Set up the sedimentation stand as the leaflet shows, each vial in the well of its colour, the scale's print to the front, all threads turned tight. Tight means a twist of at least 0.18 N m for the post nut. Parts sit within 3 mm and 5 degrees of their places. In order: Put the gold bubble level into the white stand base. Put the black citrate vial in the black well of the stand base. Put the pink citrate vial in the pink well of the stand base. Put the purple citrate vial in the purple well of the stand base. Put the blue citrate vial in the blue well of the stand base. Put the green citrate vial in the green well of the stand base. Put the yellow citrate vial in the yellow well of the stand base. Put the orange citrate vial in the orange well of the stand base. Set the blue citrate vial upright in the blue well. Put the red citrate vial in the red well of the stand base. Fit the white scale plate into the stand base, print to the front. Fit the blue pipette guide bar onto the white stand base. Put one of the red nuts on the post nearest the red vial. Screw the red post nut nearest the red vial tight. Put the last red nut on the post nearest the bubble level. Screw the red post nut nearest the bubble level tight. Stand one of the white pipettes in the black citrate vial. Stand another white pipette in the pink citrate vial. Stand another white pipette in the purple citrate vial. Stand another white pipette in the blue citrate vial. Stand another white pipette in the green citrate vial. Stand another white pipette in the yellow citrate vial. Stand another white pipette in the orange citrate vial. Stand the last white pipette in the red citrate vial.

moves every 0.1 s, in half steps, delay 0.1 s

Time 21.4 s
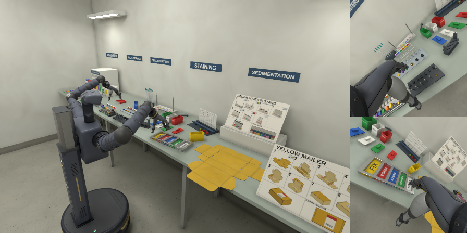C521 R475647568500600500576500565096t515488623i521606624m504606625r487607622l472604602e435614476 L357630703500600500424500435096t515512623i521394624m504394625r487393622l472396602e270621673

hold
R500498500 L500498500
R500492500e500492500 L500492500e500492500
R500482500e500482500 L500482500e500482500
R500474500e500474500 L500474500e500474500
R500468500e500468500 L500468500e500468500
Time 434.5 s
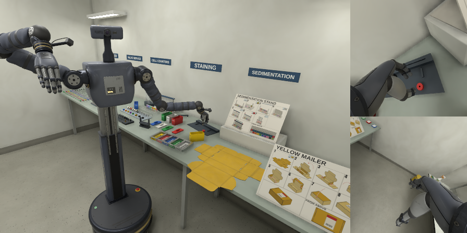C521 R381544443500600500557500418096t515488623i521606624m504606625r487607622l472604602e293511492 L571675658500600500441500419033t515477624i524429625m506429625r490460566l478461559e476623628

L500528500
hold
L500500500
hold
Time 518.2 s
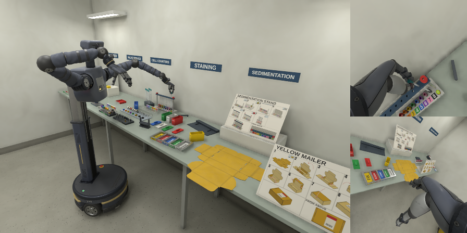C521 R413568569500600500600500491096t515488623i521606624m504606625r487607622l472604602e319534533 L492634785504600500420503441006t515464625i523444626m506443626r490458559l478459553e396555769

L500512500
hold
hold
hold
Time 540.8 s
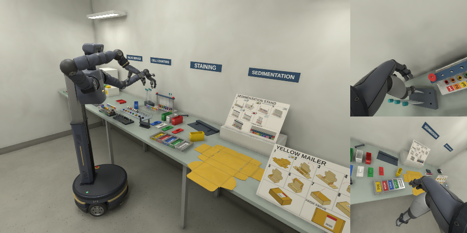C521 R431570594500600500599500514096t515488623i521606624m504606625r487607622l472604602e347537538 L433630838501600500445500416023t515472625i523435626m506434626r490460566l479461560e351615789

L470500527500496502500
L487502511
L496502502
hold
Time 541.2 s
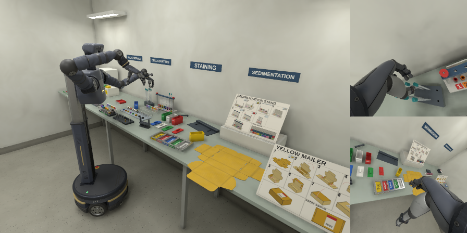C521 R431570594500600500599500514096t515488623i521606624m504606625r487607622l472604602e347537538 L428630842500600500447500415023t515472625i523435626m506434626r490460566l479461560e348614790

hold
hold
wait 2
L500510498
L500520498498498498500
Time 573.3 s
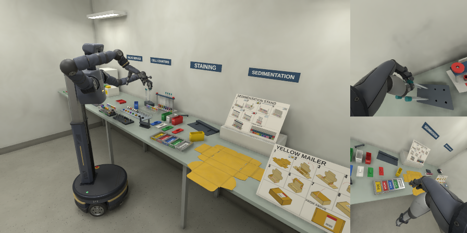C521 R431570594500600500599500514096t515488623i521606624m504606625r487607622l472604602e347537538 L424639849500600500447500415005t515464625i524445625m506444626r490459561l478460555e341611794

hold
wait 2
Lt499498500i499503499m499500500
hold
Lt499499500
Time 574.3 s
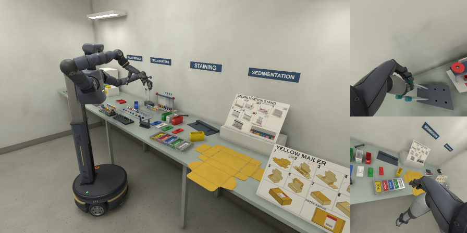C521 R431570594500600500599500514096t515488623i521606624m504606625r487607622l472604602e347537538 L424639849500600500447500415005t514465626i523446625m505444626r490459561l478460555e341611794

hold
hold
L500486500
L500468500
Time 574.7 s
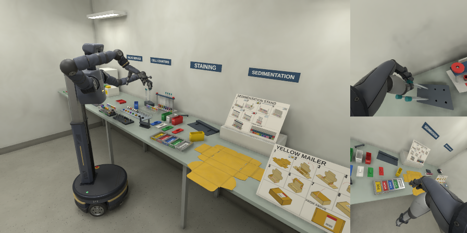C521 R431570594500600500599500514096t515488623i521606624m504606625r487607622l472604602e347537538 L424639849500600500447500415005t513464625i523445625m505443626r490459561l478460555e341610794

L500452500
L500448500
L500448500
L498456500
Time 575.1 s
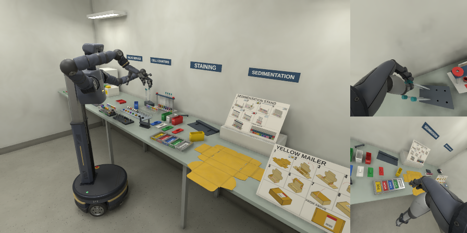C521 R431570594500600500599500514096t515488623i521606624m504606625r487607622l472604602e347537538 L424629849500600500447500415005t513464625i523445625m505443626r490459561l478460555e343607795

L500472500
L500488500
hold
hold
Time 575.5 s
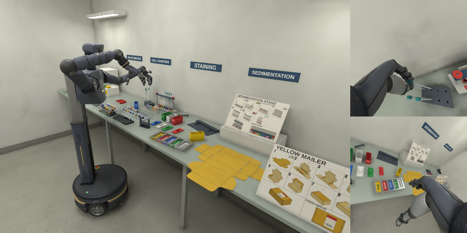C521 R431570594500600500599500514096t515488623i521606624m504606625r487607622l472604602e347537538 L424624849500600500447500415005t513464625i523445625m505443626r490459561l478460555e344605795

hold
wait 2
L503488488
L506474473
L512458451500504500500
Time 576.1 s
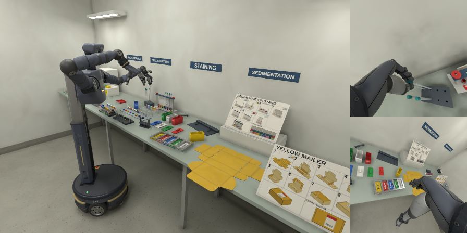C521 R431570594500600500599500514096t515488623i521606624m504606625r487607622l472604602e347537538 L424621847500600500447500415005t513464625i523445625m505443626r490459561l478460555e344605795

L518444434500508502500
L526434426500512502500
L532430423500512502500
L540430426498514504500
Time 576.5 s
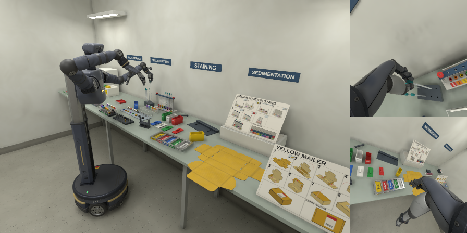C521 R431570594500600500599500514096t515488623i521606624m504606625r487607622l472604602e347537538 L430608832499600501441500419005t513464625i523445625m505443626r490459561l478460555e350603794

L548432432498514504500
L561436435500514502500
L569442438500512502500
L579452443500508500500
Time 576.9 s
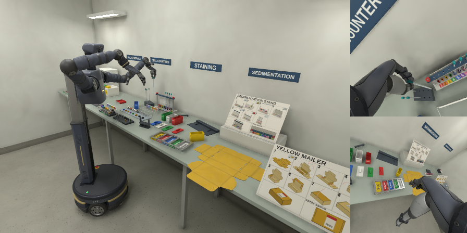C521 R431570594500600500599500514096t515488623i521606624m504606625r487607622l472604602e347537538 L442594818497600501433498426005t513464625i523445625m505443626r490459561l478460555e366596789

L588462446500504500500
L594476452500502500500
L593486458
L579498465
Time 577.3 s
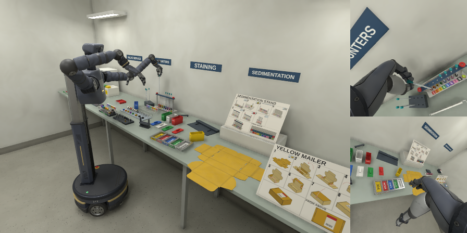C521 R431570594500600500599500514096t515488623i521606624m504606625r487607622l472604602e347537538 L462588807496600500432497427005t513464625i523445625m505443626r490459561l478460555e383586777

L562506475
L537516487
L516520497
L502516502
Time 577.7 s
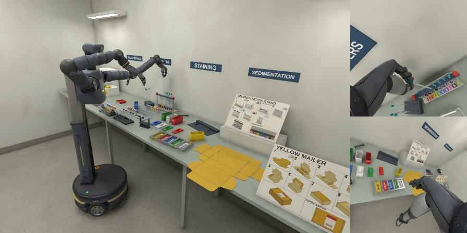C521 R431570593500600500599500514096t515488623i521606624m504606625r487607622l472604602e347537538 L471591803496600500432498427005t513464625i523445625m505443626r490459561l478460555e388583771

L500508502
hold
hold
hold
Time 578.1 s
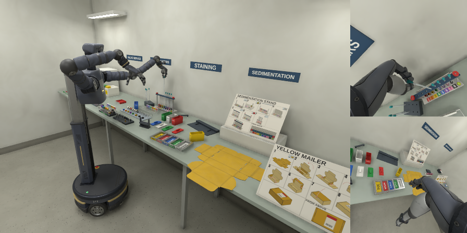C521 R431570594500600500599500514096t515488623i521606624m504606625r487607622l472604602e347537538 L471592804497600500432498427005t513464625i523445625m505443626r490459561l478460555e388584771

hold
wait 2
L499506506
L499510510502502500500
L499510510
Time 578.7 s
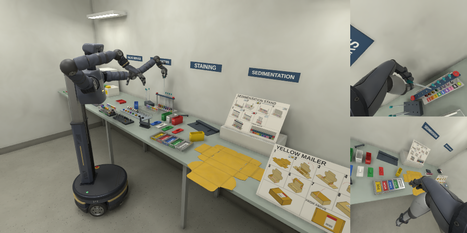C521 R431570594500600500599500514096t515488623i521606624m504606625r487607622l472604602e347537538 L471593805497600501431499427005t513464625i523445625m505443626r490459561l478460555e388585772

L498508504
L498508500
L500508500
L500508500
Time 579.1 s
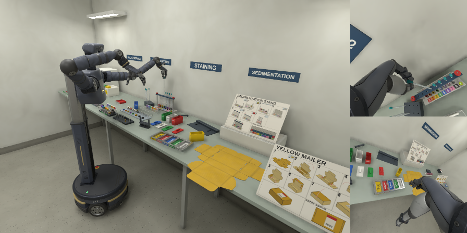C521 R431570594500600500599500514096t515488623i521606624m504606625r487607622l472604602e347537538 L471595805497600501431499428005t513464625i523445625m505443626r490459561l478460555e387586772

L500506500
L500504500
hold
hold
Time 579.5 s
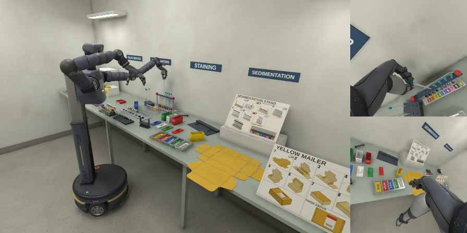C521 R431570594500600500599500514096t515488623i521606624m504606625r487607622l472604602e347537538 L471596805497600501431499428005t513464625i523445625m505443626r490459561l478460555e387587773

hold
L500516500
L500538500
L500562500
L500576500e479546512
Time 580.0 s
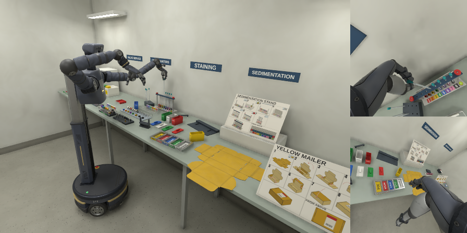C521 R431570593500600500599500514096t515488623i521606624m504606625r487607622l472604602e347537538 L471601805497600501431499428005t513464625i523445625m505443626r490459561l478460555e385592773

L500584500
L500584500500498500500
L500578498
L500572498
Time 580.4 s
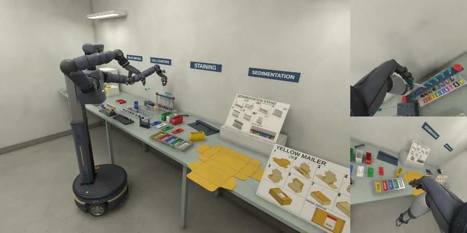C521 R431570594500600500599500514096t515488623i521606624m504606625r487607622l472604602e347537538 L471617805497600501431499427005t513464625i523445625m505443626r490459561l478460555e382599775

L500562500
L500554500
L500546500
L498538500
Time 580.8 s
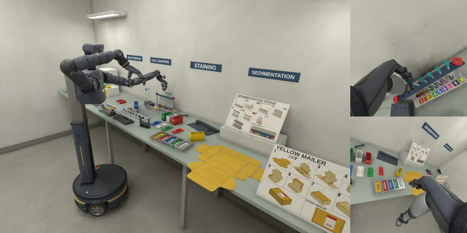C521 R431570594500600500599500514096t515488623i521606624m504606625r487607622l472604602e347537538 L471632805497600501432499427005t513464625i523445625m505443626r490459561l478460555e379608774

L500520500
L500508500
L500500500
hold
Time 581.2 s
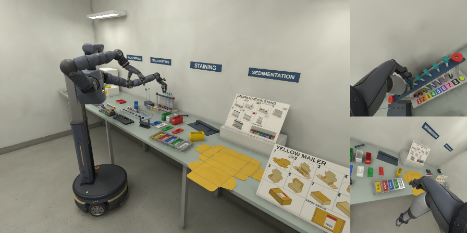C521 R431570594500600500599500514096t515488623i521606624m504606625r487607622l472604602e347537538 L471636805497600501432499427005t513464625i523445625m505443626r490459561l478460555e378609774

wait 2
Lt500500499i500502500m500501500
Lt500501500i500501500m500501500
Lt500501500i500498500m500498500
Lt500502500i500496500m500496500
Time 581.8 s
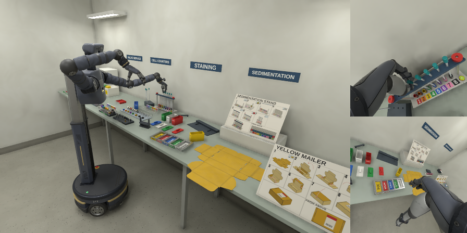C521 R431570594500600500599500514096t515488623i521606624m504606625r487607622l472604602e347537538 L471636805497600501432499427007t513466625i523445626m505443626r490459561l478460555e378609774

Lt500503500i500495500m500495500
Lt501507500i500492500m500493500r500500501l500500501
Lt501506499i500493500m500495499r500500502l500500502
Lt501504499m501497499r500501503
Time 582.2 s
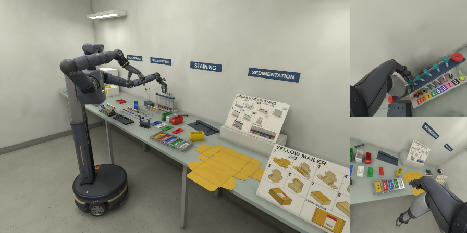C521 R431570594500600500599500514096t515488623i521606624m504606625r487607622l472604602e347537538 L471636805497600501432499427020t514471625i523437626m505435626r490459562l478460556e378609774

Lt501501499i501498500r500500502l500500502
Lr500500502
L500498500r500500502
Ll501501501
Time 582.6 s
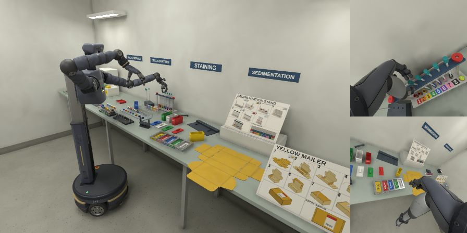C521 R431570594500600500599500514096t515488623i521606624m504606625r487607622l472604602e347537538 L471636805497600501432499427023t515472624i524435626m506435625r490460565l478460558e379609774

L500490500
L500478500
L498468502l500501501
L494470503
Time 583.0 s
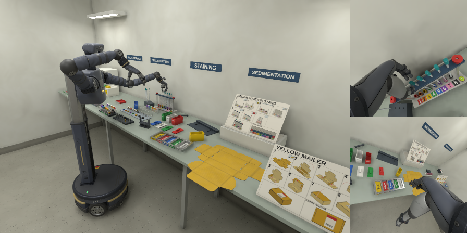C521 R431570594500600500599500514096t515488623i521606624m504606625r487607622l472604602e347537538 L471632805497600501432499427023t515472624i524435626m506435625r490460566l479461559e379607774

L485476511
L466484525500498500500
L445490543500494498500
L429490556498492498500e440506547
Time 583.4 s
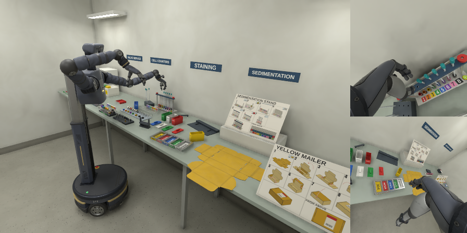C521 R431570593500600500599500514096t515488623i521606624m504606625r487607622l472604602e347537538 L464628810498600502433500426023t515472624i524435626m506435625r490460566l478461560e374608779

L419492563498492500500
L415492563500490498500
L415496561500490498500
L413500560498490500500
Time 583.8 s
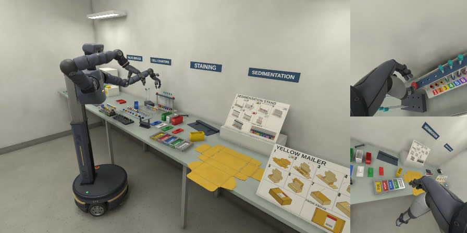C521 R431570594500600500599500514096t515488623i521606624m504606625r487607622l472604602e347537538 L446626824499600501438500421023t515472624i524435626m506435625r490460566l478461560e358609789

L413504560498490500500
L413506560500490498500
L413506558500490498500
L414510555500492500500
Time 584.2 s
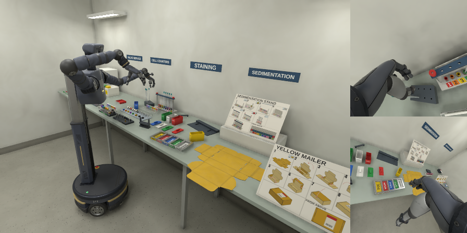C521 R431570594500600500599500514096t515488623i521606624m504606625r487607622l472604602e347537538 L427627836500600500444500417023t515472624i524435626m506435625r490460566l478461560e341608795

L428510546498494500500
L445510535498496500500
L466508523500498500500
L485506509
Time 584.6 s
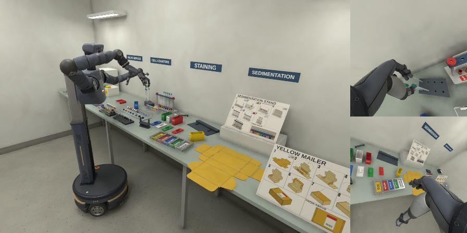C521 R431570594500600500599500514096t515488623i521606624m504606625r487607622l472604602e347537538 L415630844500600500447500415023t515472624i524435626m506435625r490460566l478461560e328604798

hold
hold
hold
hold
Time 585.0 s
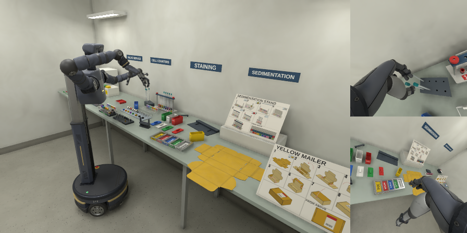C521 R431570594500600500599500514096t515488623i521606624m504606625r487607622l472604602e347537538 L414630844500600500447500415023t515472624i524435626m506435625r490460566l478461560e328604798

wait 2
L500510500
L500522498
L500530498
L500532500e492504499
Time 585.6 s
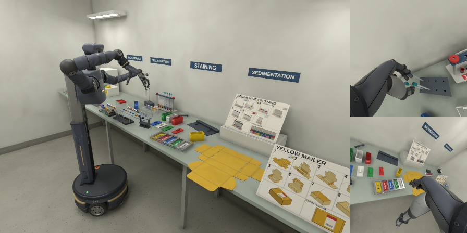C521 R431570594500600500599500514096t515488623i521606624m504606625r487607622l472604602e347537538 L414633844500600500447500415023t515472624i524435626m506435625r490460566l478461560e327606798

L498530500e494504499
L498522500
L500514498
hold
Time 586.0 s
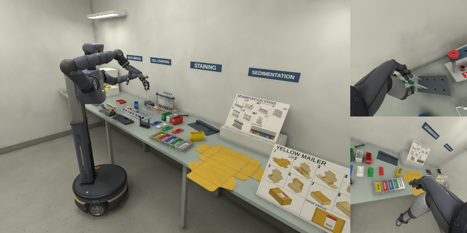C521 R431570594500600500599500514096t515488623i521606624m504606625r487607622l472604602e347537538 L414639844500600500447500415023t515472624i524435626m506435625r490460566l478461560e326607797

hold
hold
Lt500496500i500506500m500505500
hold
Lt500496500i500506500m500505500
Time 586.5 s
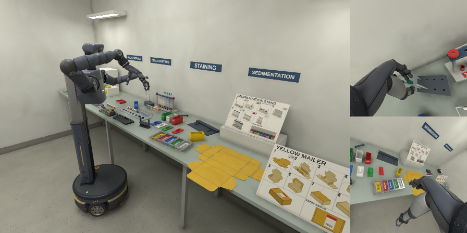C521 R431570594500600500599500514096t515488623i521606624m504606625r487607622l472604602e347537538 L414639844500600500447500415018t515470624i524438626m506437625r490460566l478461560e326607797

Lt500496500i500506500m500505500
Li500506500m500505500
Lt500496501i500506500m500505500
Lt500496501i500505500m500506500
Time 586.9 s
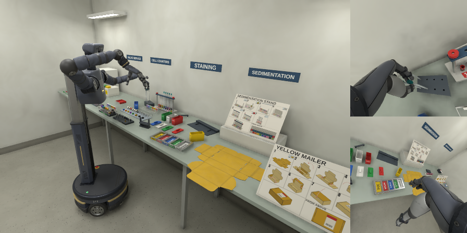C521 R431570594500600500599500514096t515488623i521606624m504606625r487607622l472604602e347537538 L414639844500600500447500415007t515466624i524445626m506443626r490460566l478461560e326607797

Lt500498499i499502499m500501499
Lt501494497i499503498m500502498r500500498l501499498
Li499502498r500500497
Lt501495498i500499499r500500497l501500497
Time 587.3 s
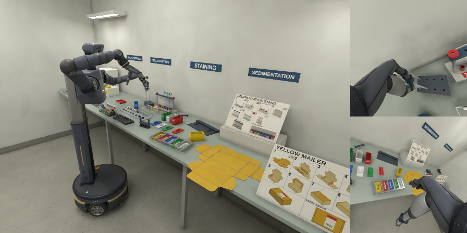C521 R431570594500600500599500514096t515488623i521606624m504606625r487607622l472604602e347537538 L414639844500600500447500415004t514466624i523450626m507445625r490460565l479461559e326607797

Li500498500r500500497l500500498
Li500498500r500499498l500500498
Li500498500
hold
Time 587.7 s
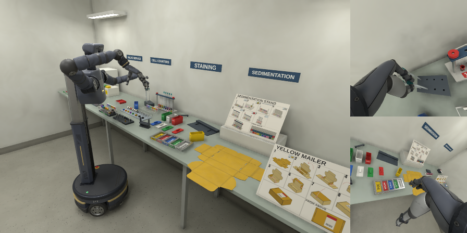C521 R431570594500600500599500514096t515488623i521606624m504606625r487607622l472604602e347537538 L414639844500600500447500415005t514467624i523450626m507445625r490460561l479461556e326607797

hold
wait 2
Lt502498500i500499500m499503498r500499499l500499499
hold
hold
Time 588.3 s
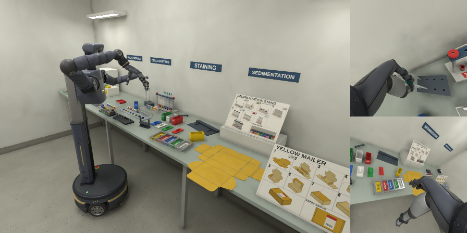C521 R431570594500600500599500514096t515488623i521606624m504606625r487607622l472604602e347537538 L414639844500600500447500415005t514468625i523450626m506446624r490459561l479460555e326607797

Lt502498500m499503498
hold
hold
hold
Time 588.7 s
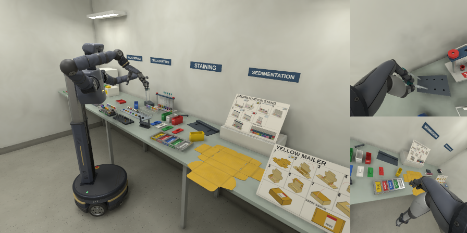C521 R431570594500600500599500514096t515488623i521606624m504606625r487607622l472604602e347537538 L414639844500600500447500415005t516469625i523451625m505447623r490458560l478460555e326607797

hold
hold
L500484500
L500468500
L498452500
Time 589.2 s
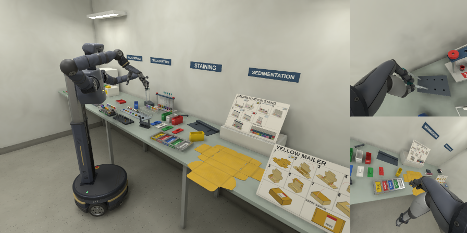C521 R431570594500600500599500514096t515488623i521606624m504606625r487607622l472604602e347537538 L415636844500600500447500415004t516469625i522451625m505448623r490458560l478460555e327606798

L498448498
L500448500
L500456500
L500474500
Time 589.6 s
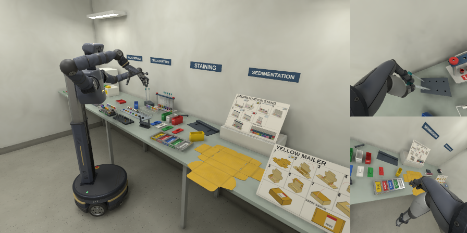C521 R431570594500600500599500514096t515488623i521606624m504606625r487607622l472604602e347537538 L414625844500600500447500415004t516469625i522451625m505448623r490458560l478460555e328602799

L500488500
hold
hold
hold
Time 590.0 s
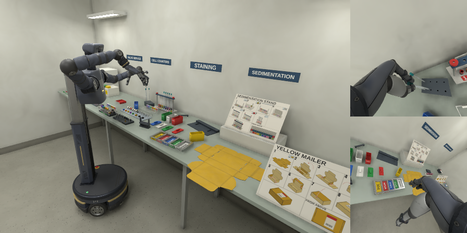C521 R431570594500600500599500514096t515488623i521606624m504606625r487607622l472604602e347537538 L414624844500600500447500415004t516469625i522451625m505448623r490458560l478460555e329602799

hold
hold
L509490493
L519476484
L536460471
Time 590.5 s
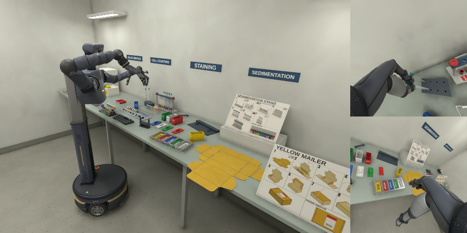C521 R431570594500600500599500514096t515488623i521606624m504606625r487607622l472604602e347537538 L415622843500600500447500415004t516469625i522451625m505448623r490458560l478460555e331602799

L548450456
L556442447
L555438441
L553434439500504500500
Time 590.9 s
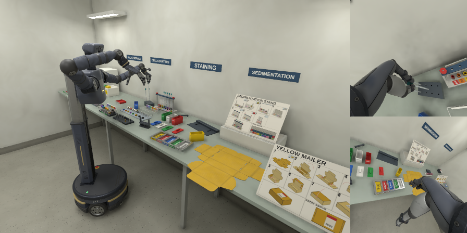C521 R431570594500600500599500514096t515488623i521606624m504606625r487607622l472604602e347537538 L426611834500600500447500415004t516469625i522451625m505448623r490458560l478460555e346601796

L551434437498510500500
L553436437496514500500
L557442439496516500500
L568450446496518498500
